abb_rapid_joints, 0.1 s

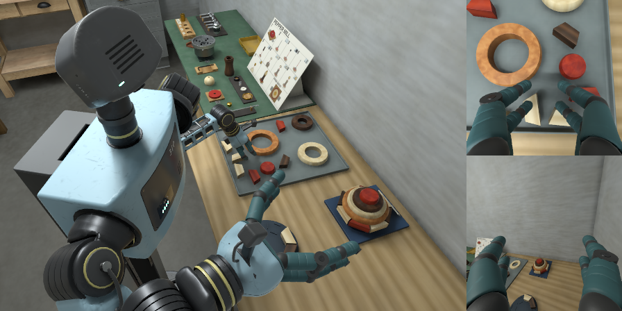R joints 36 36 16 143 -97 78 -72, 397 -153 607, 65 76 -7, 75 -65 -11, 112, tips 19 -66 131, 19 66 131, -19 66 131, -19 -66 131. L joints -34 -11 52 129 28 -74 70, 217 480 75, 38 21 -90, 47 -88 -1, 38, tips 19 27 131, 19 -27 131, -19 -27 131, -19 26 131. Torso joints 821. Base. Camera 354 -407 984, -15 68 -72, 98 20 -2
T_ROB_R: MoveAbsJ [36.2,36.3,16.5,142.5,-96.7,78.2,-72.4], vmax, fine, tool0;
T_ROB_R: g_MoveTo 111.7;
T_ROB_R: Set_thumb [18.6,-65.8,131.2];
T_ROB_R: Set_index [18.6,65.7,131.2];
T_ROB_R: Set_middle [-18.6,65.7,131.2];
T_ROB_R: Set_ring [-18.6,-65.7,131.2];
T_ROB_L: MoveAbsJ [-34.0,-11.2,52.1,129.4,28.3,-74.4,70.5], vmax, fine, tool0;
T_ROB_L: g_MoveTo 37.9;
T_ROB_L: Set_thumb [18.6,27.3,130.9];
T_ROB_L: Set_index [18.6,-26.8,131.0];
T_ROB_L: Set_middle [-18.6,-26.5,130.8];
T_ROB_L: Set_ring [-18.6,26.3,130.7];
Set_torso [821.5];
Set_base [0.0,0.0,0.0];

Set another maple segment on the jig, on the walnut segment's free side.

T_ROB_R: MoveAbsJ [36.3,36.4,16.4,142.5,-96.7,78.2,-72.4], vmax, fine, tool0;
T_ROB_L: MoveAbsJ [-35.1,-12.5,55.2,128.9,28.1,-73.3,75.2], vmax, fine, tool0;
T_ROB_L: g_MoveTo 38.2;
T_ROB_L: Set_thumb [18.6,27.2,130.9];
T_ROB_L: Set_index [18.6,-26.8,130.9];
T_ROB_L: Set_middle [-18.6,-26.1,130.9];
T_ROB_L: Set_ring [-18.6,26.4,130.7];
Set_base [-0.1,0.0,0.0];
